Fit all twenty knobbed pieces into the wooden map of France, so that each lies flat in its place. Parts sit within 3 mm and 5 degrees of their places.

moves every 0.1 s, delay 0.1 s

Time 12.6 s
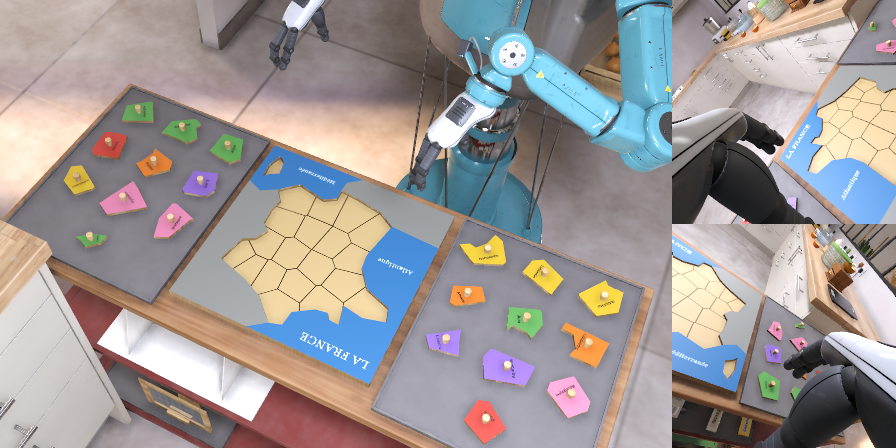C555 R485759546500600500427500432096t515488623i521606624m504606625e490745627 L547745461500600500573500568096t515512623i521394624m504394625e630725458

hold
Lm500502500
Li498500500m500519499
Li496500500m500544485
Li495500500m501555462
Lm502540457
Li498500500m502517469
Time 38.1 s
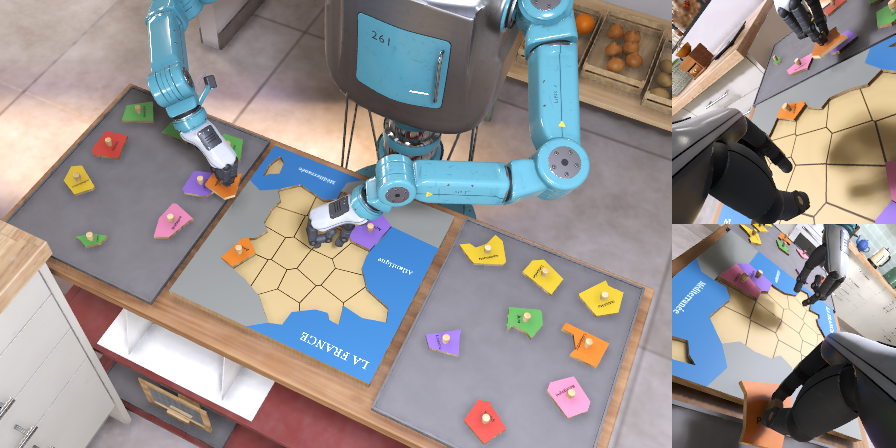C555 R449796490499600503563503423002t515534625i516557626m507545563e419751576 L502797455496600499599504512014t515474625i515433626m506457574e597751463

R553500470498540500500 L560501495501496499500
R554499468499541500500 L562501495501496498500
R555500467499542500500 L564501495501496498500
R555499466498543501500t502509497 L564500495500496499500
R556499467499544502500 L564500495500496499500
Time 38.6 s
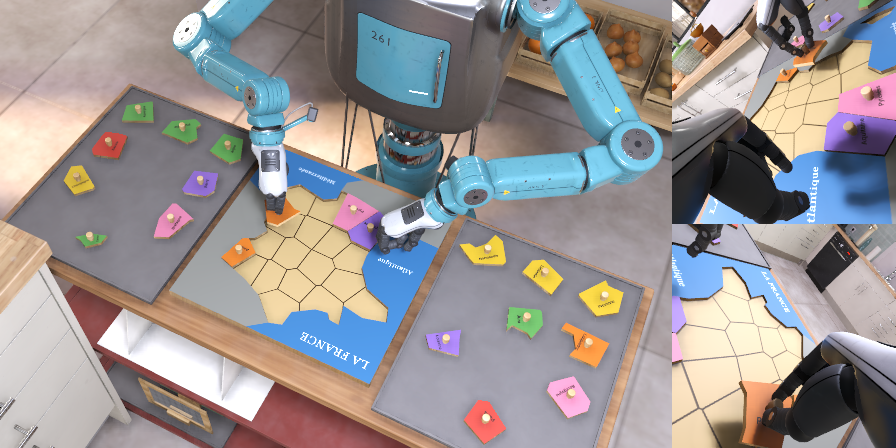C555 R477796474501600502494502400002t515534625i516557626m507545563e433765557 L535797452498600500598502520014t515474625i515433626m506457574e628746468

R556499467499544502500 L564500496501495499500
R555501468499543502500e580497445 L564501495501495499500
R550509472499538502500e569485455 L564500495500496499500
R541515478499531502500e555478466 L564500495500496499500
R524517487499519501500e532483480 L564500495501496499500
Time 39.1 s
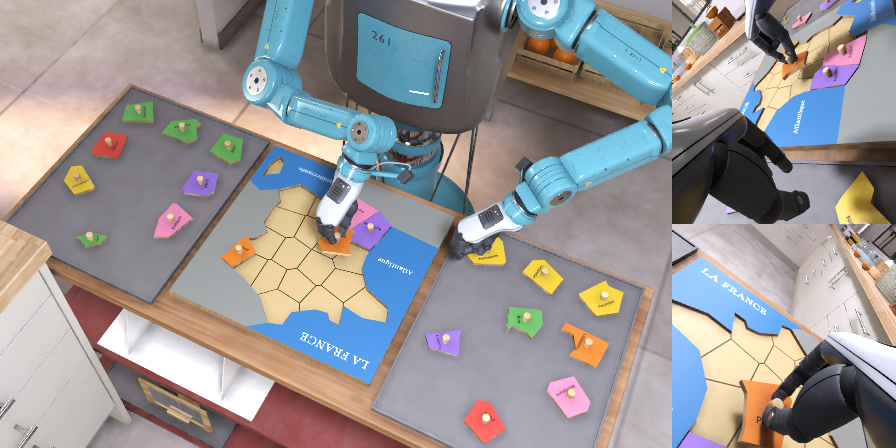C555 R503798459500600501432501427002t516534624i516557626m507545563e470767528 L566797450498600499596502527014t515474625i515433626m506457574e654732484

R510515494499508501500e512491491 L562500495501495499500
R502509498e502497497 L558501496500496499500
L552502496500497499500
R500500500 L537504497500497499500
L521505498
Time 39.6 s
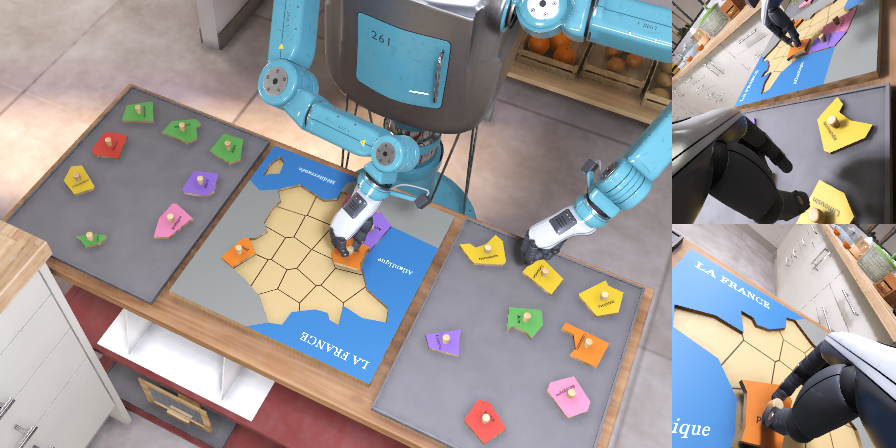C555 R510803456499600500420499440002t516534624i516557626m507545563e479762523 L600797448500600500594500535014t515474625i515433626m506457574e664716500

L509503499
L503501500
hold
hold
R500501500500498500500 L500510500
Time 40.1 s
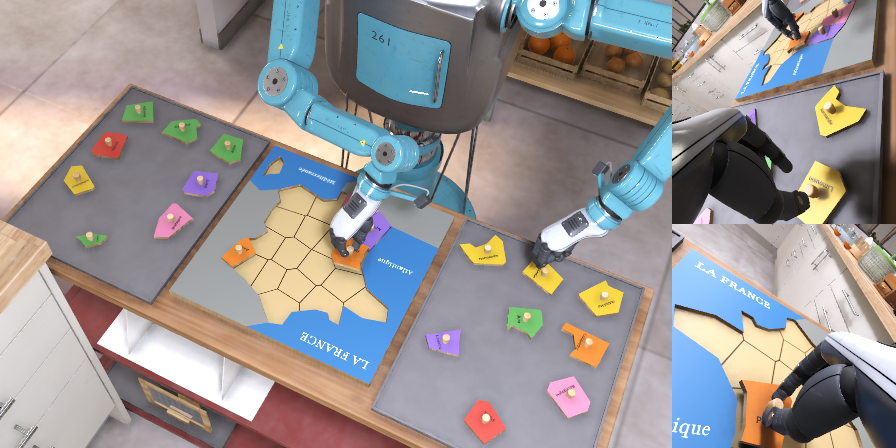C555 R509804456499600500420499440002t516534624i516557626m507545563e479763523 L604799447500600500593500536014t515474625i515433626m506457574e665715502

R500502500500496499500e492498500 L500519501t500496500i500505500
R500504500500496499500e492496499 L500521500t500494500i500507500
R500505500e495496499 L499517500t500494500i500508500
R500505500e497497499 L500511500t500495500i501508500
R500504500e498497498 L500506501t500495500i501508500
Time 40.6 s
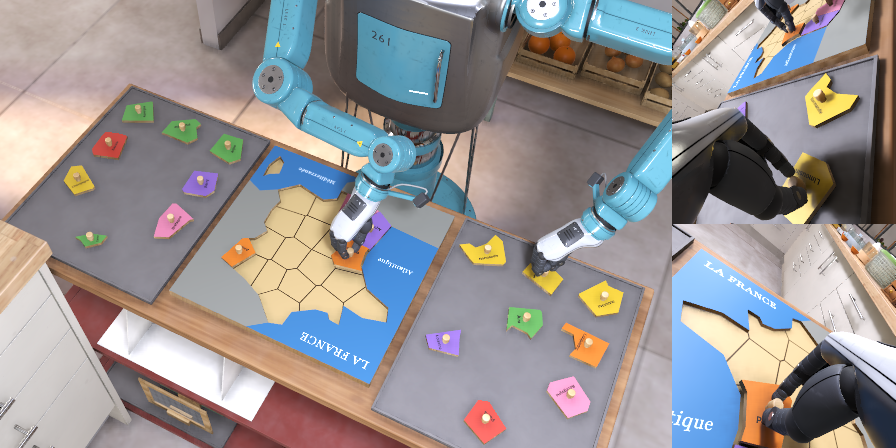C555 R510805456500600500423500436002t516534624i516557626m507545563e476761523 L604807447500600500593500536005t515468625i515440626m506457574e664718499

R501502500e498496497 Lt500495499i501507499
R502501500e499495497 L500501500i501506498
R502500500e499495497 Lt501492497i502509496m500500497
R501501500e499495498 L500500500i502510496
Re498495498 L500495500m500500497
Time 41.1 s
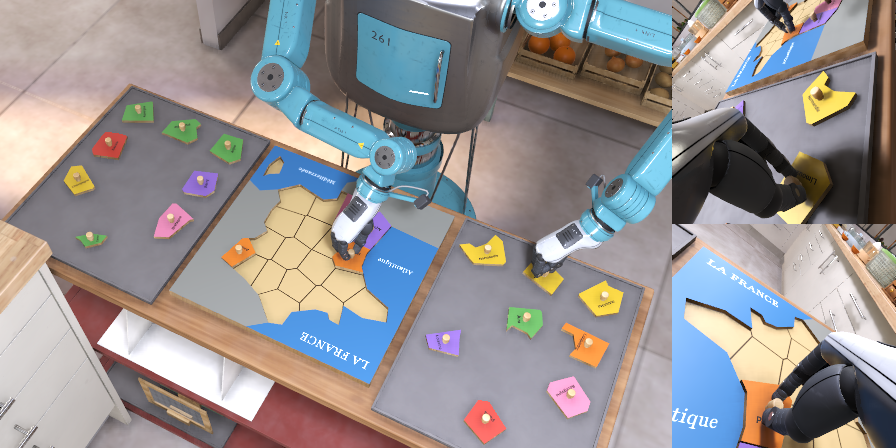C555 R510806456500600500423500436002t516534624i516557626m507545563e475759521 L604808448500600500593500536002t515467625i516443626m506456573e664719499

R500501500 L500489500i501509497m500500497
L500481500m500500497
L500476500
L500483499m500500497
R500501500 L500494500
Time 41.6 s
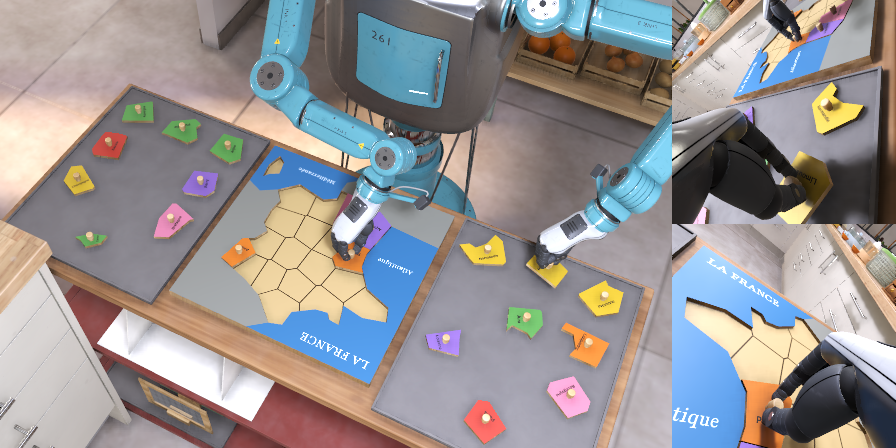C555 R510807456500600500423500436002t516534624i516557626m507545563e475758521 L604800448500600499593500536002t515467624i516444626m506456568e665715501

Lm500500497
L500500500
Rt501507498i501493498 Lm500500497
Rt500502499i500498499
Rt500499500i500501500
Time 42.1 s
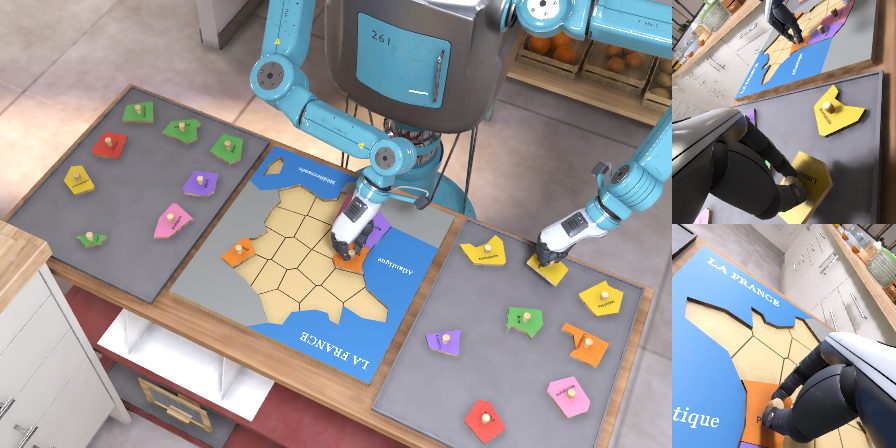C555 R510807456500600500423500436003t516533624i516557626m507545563e475758521 L604799447500600500593500536002t515467624i516444626m507456564e665715502

Rt500499500i500501500 Li501508497m500499499
Rt500498500i500502500
Rt500498500i499502500
Rt500497500i499503500
Rt500498500i499504500m500500502
Rt500501500m500499505
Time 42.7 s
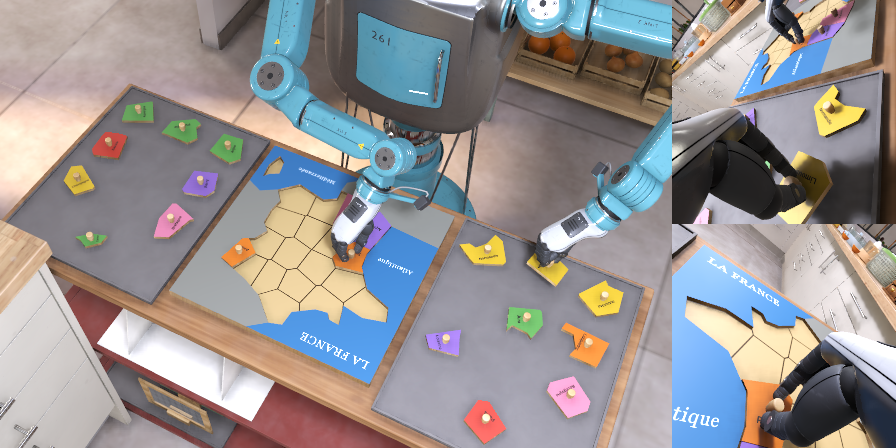C555 R510807456500600500423500436008t515530624i515561626m507545563e475758521 L604799447500600500593500536002t515467624i516443626m507455563e665715502

hold
Rm499501504 L499499500
Rm499501504 L496495501500502500500
Ri500499499 L489491502500504500500
L473490505500510500500
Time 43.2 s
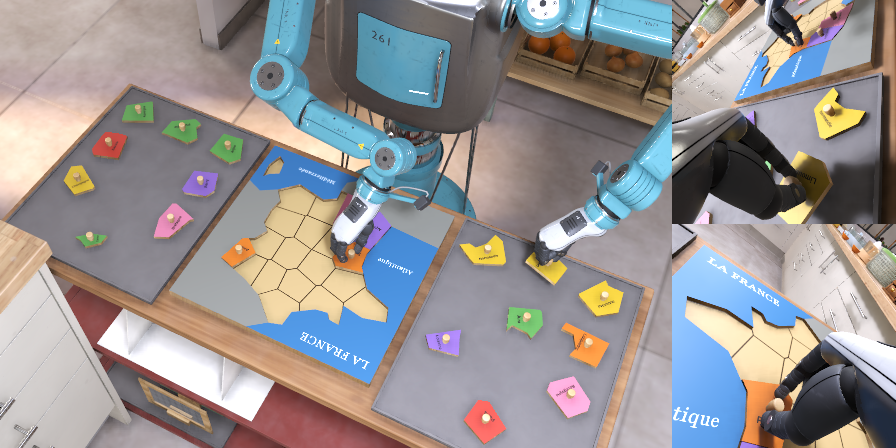C555 R510807456500600500423500436008t515531624i515564626m506545570e475758521 L603798448500600500594500534002t515467624i516443626m507455563e665715502

R500499500t500498500i500502500m500500502e498496498 L457492508500517500500
R498493500t500495500i500504500m500500502e495490495 L445496509500521500500
R494486501500501500500i500504500e489484494 L440498510500523501500
R481479505500502500500m500500501e476478495 L438499511500524501500
R465477509500503500500m500499501e464481502 L437500511499524500500e464532460
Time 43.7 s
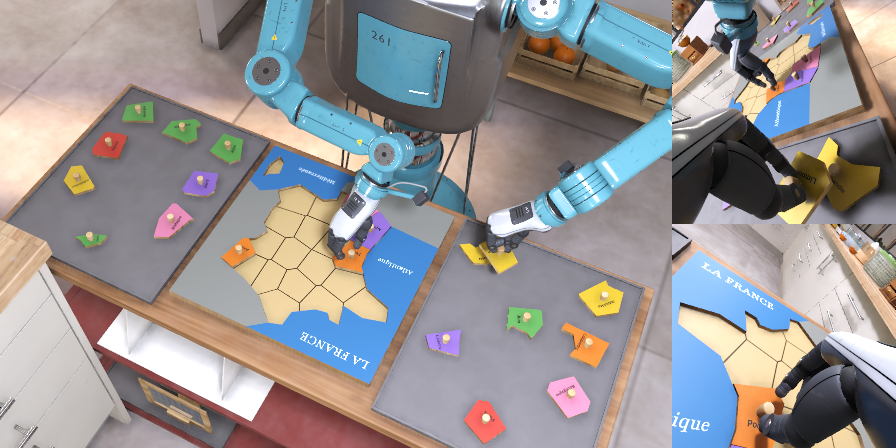C555 R508803456500600500422500437014t515527624i515566625m506545572e473754519 L577795452500600500600500501002t515467624i516443626m507455563e659726491

R450484512500504500500e456490512 L437500512499524500500
R441494514500505500500m500499501e453497520 L438499511499524500500
R437500515501506500500e454499525 L438500512500523500500
R437500515501506500500e456498528 L437500511500523501500
R437500515500506500500e459496529 L437500511499524501500
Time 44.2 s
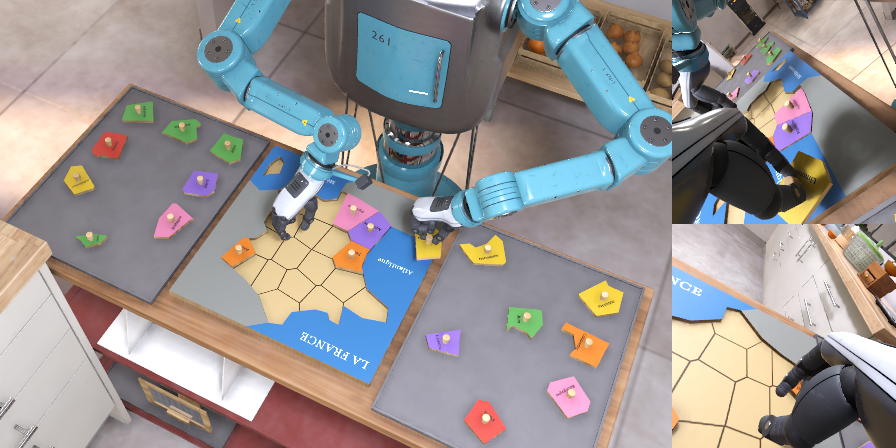C555 R480797463500600500417500444014t515526624i515567625m506544574e450749526 L544795458499600499591500458002t515467624i516443626m507455563e635741470

R438500515500505500500e463494531 L438500512499524500500t502492498
R438500515501505500500e467493532 L438500512499524500500
R438500515500506500500e470493532 L439501511499523500500
R438501514500506500500e473493532 L445509510499521500500
R438500514500505500500e478496532 L455516509499517500500
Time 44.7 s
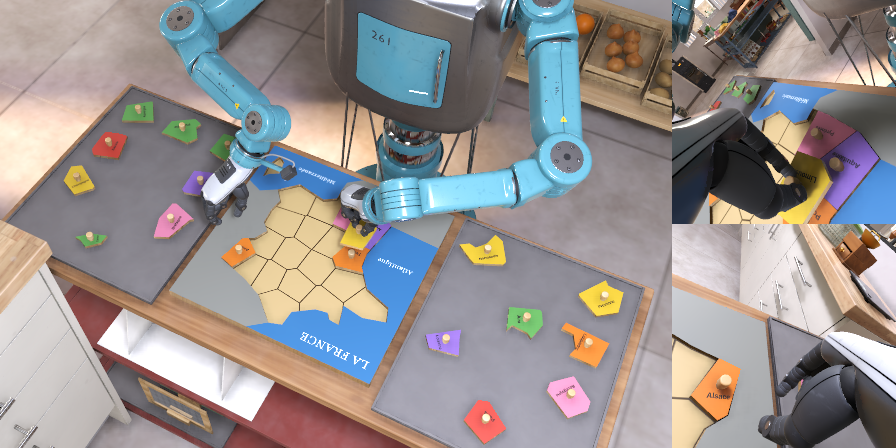C555 R447798471500600500412500453014t515526624i515567625m506544574e431746543 L511796464499600499564500423002t516467624i516443626m507455563e596747461

R442500514500505500500 L472518506499510501500
R449502513500505500500 L488516502499504501500
R464503509 L497510500
R478504505500502500500 L500504500500500500500
R490503502
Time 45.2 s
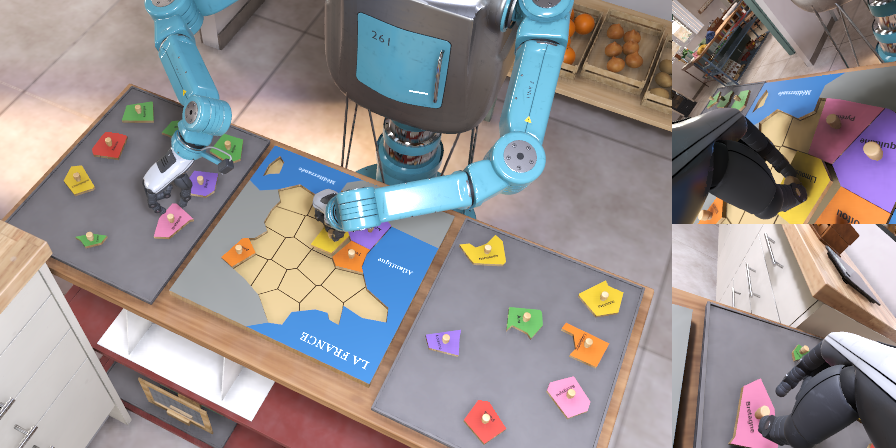C555 R421798477501600500409500459014t515526624i515567625m506544574e422744557 L501803466498600498553499415002t516467624i516443626m507455563e578749464

hold
hold
hold
hold
R500509500 L500500500498504499500
R500518500t500503500i500498500 L500500500497507499500
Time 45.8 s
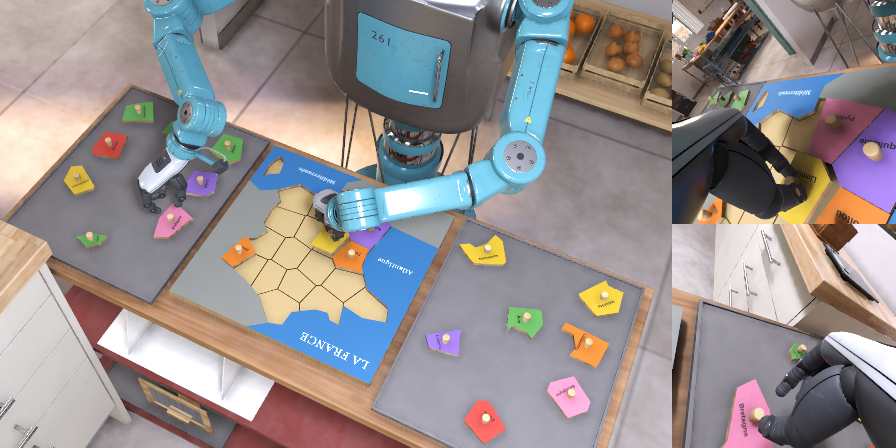C555 R419799477500600500408500460014t515526624i515567625m506544574e422745558 L501803466499600498553499415002t516467624i516443626m507455563e578749464

R500521500t500505500i500496500 L499501500
R500517500i500496500 L500502500
R500511500t500504500i500496500 L500504500500501500500
R500506500t500504500i500496500 L500506500
Rt500504500i500495500 L500505500
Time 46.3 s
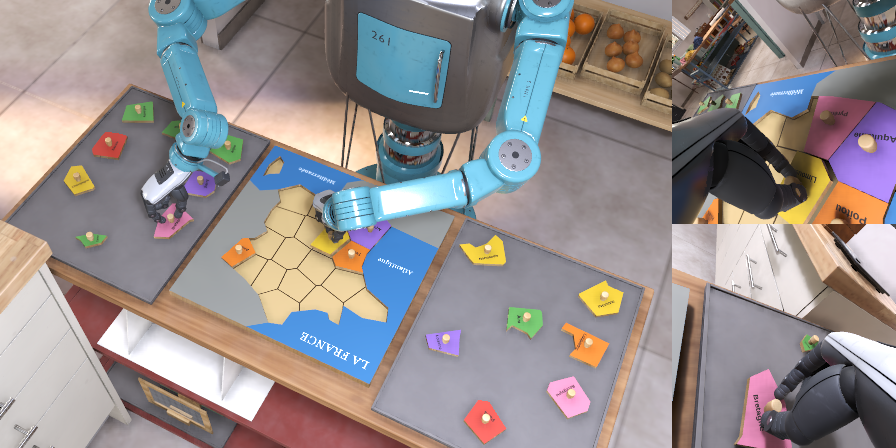C555 R419808477500600500408500460007t515532624i516562625m506544574e423748558 L501805466499600496547497412002t516467624i516443626m507455563e576749465

Rt499504500i500495500 L501504500
Rt500504500i501495500
R500499500t500503499i500497499 L502501500
R500495500t501506497i501493497m500500497
R500490500t501507497i501493497 L501501500
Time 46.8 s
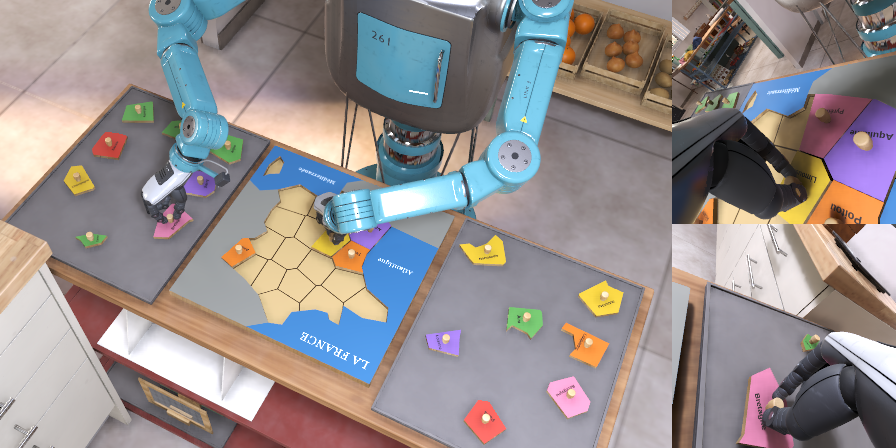C555 R419808477500600500408500460002t515534625i516559626m506544574e423749558 L501806466499600496547497412002t516467624i516443626m507455563e577750465

R500481500t501509498i501492498m500500497e496490500 L501502500
R500476500m500500497e495487500
R500483500m500500497 L500501500t500491498
R500494500m500500497
hold
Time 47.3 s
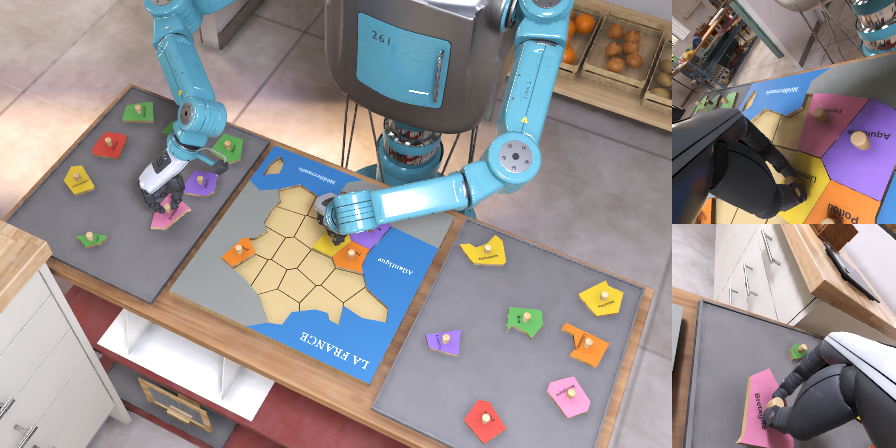C555 R419799477500600500408500460001t515535624i516559626m506544569e422744558 L501807466499600496547497412002t516467624i516443626m507455563e577750465

Rm500500497
hold
hold
Rm500500497 Lt500496499i501504499
Lt500501500i500501500
Li500499500
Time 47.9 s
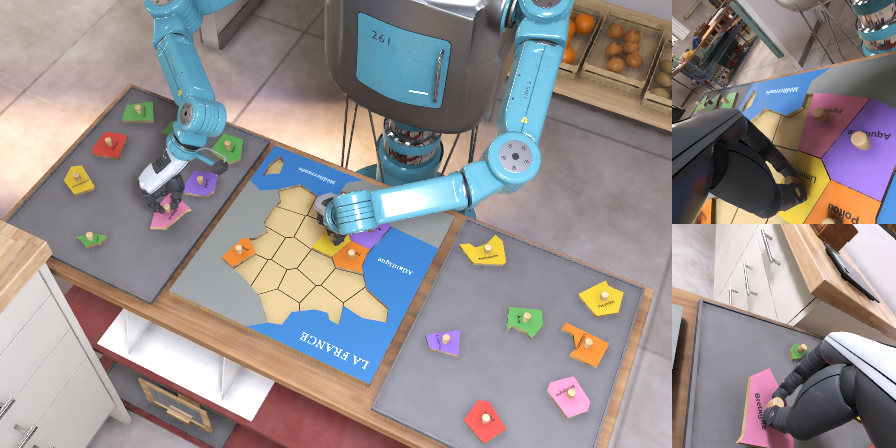C555 R419799477500600500408500460001t515535624i516559626m506544564e422744558 L501807466499600496547497412003t516467625i516443626m507455563e577750465

Lt500502500i500499500
Lt500502500i500498500
Lt500503500i499497500
Li499497500
Lt500500499i499496500m500500502
Lt500499500m500501507
Lm500500505
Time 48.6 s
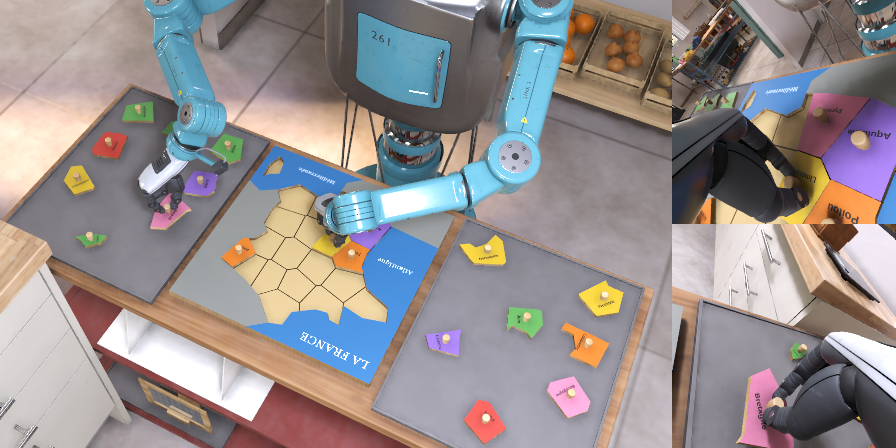C555 R419799477500600500408500460001t515535624i516559626m506544563e422744558 L501807466499600496547497412009t516471625i515439626m507455563e577750465

Lt499499500m500500503
Lm500502504
R502497499500499500500 Lm500502504
R507492497500497500500
R518489491500492500500 L501496500t500504500i500496499m500500502
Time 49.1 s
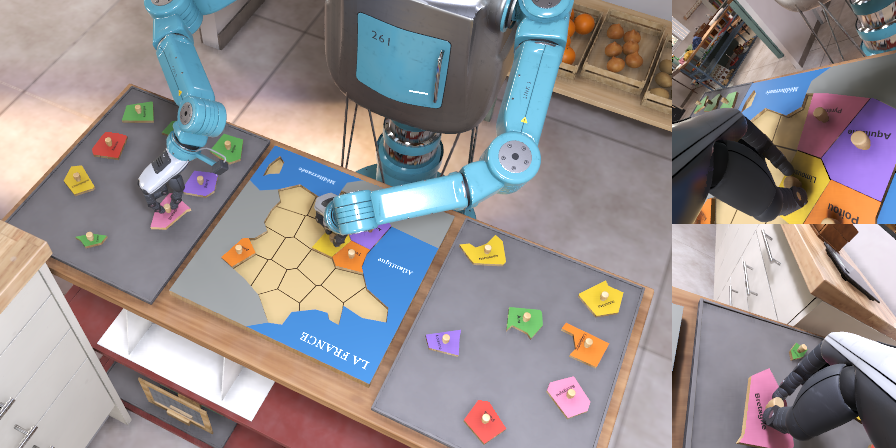C555 R420799477500600500409500459001t515535624i516559626m506544563e422744558 L501807466499600496547497412007t515469624i515437626m507458571e577750465

R534491483500486499500 L502489499m499499502
R547495476500480498500 L511482497500501500500
R555498473500476498500e512501477 L526476494500502500500
R558499472500475498500e514500474 L542480490501503500500t500501500
R559499471500475498500e517501473 L554490486501504499500e546493492
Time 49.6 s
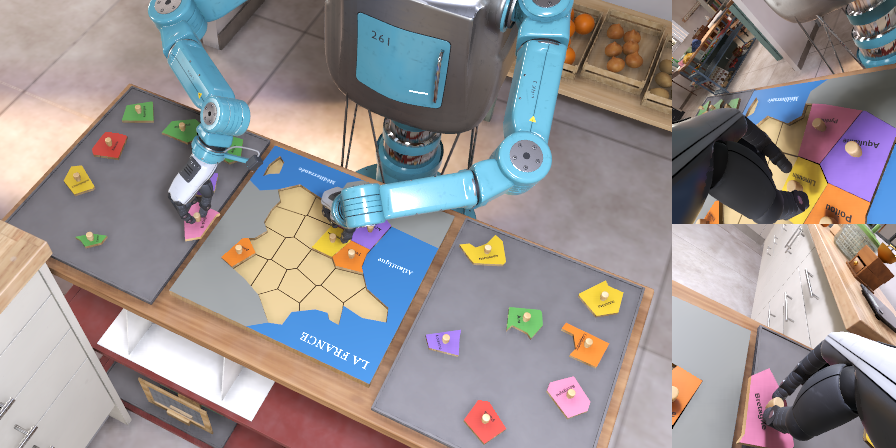C555 R439796468502600501424502435001t515535624i516559626m506544563e425744550 L507800465499600495546496411013t515473624i515433625m506457574e583747463

R558500471500475498500e520502473 L560498485501505499500e549494497
R557500471499475497500e522501474 L562500485501506499500e548495501
R557500472499475497500e524501474 L562500485501506499500e546496504
R558500472499475497500e526501473 L561500485501506499500e544494506
R558500471498475497500e529500473 L561501485501506499500e542493508
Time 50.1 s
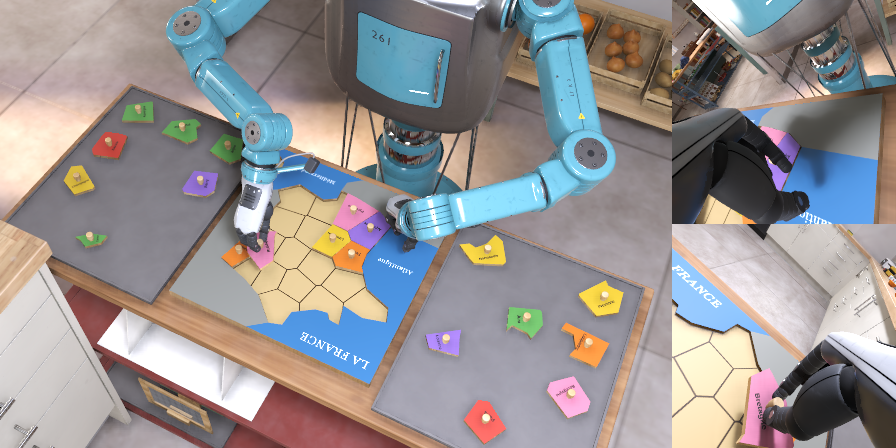C555 R470795452506600502461504408001t515535624i516559626m506544563e436745536 L538797457499600496538497407014t515474624i515433625m506457574e608745461

R558499471498475497500 L562501485501505499500e540492510
R558500471498475497500 L562500485501505499500e537491511
R558500471498475497500 L561500485501505499500e533490512
R554504473498477498500 L561500485501506499500
R549510476498479498500e548495480 L561500485501506499500
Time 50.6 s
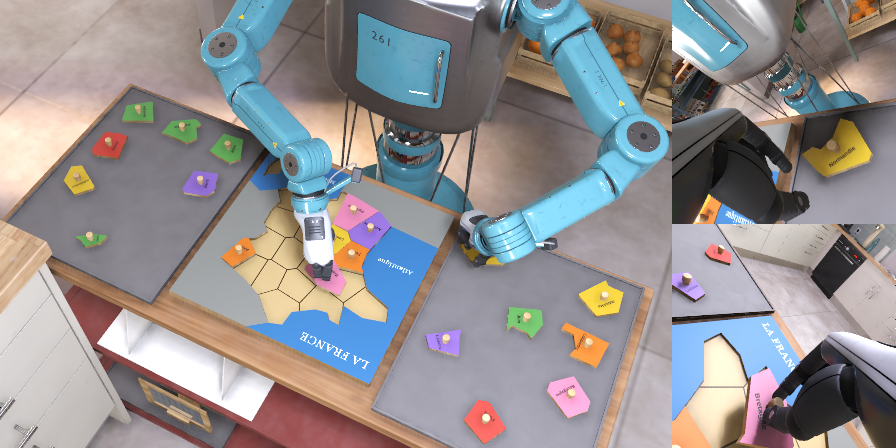C555 R501796437509600504507503400001t515535624i516559626m506544563e455744521 L571797449499600498528498404014t515474624i515433625m506457574e629740467

R536516482498485498500e541498486 L561500485501505499500
R519516489498492498500 L562500485501505499500
R507514496499497499500 L562500485501505499500
R501507499 L561500485500506499500
L558501485500506499500
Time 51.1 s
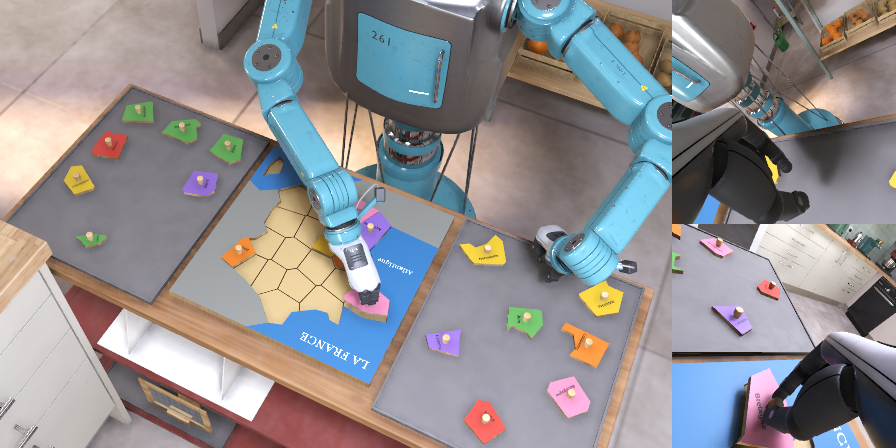C555 R518802429511599504530500405001t515535624i516559626m506544563e474744515 L604797441499600500519500402014t515474624i515433625m506457574e641736473

L554502486500505499500
L543503489500504499500
L528504493
L515504496500501499500
hold
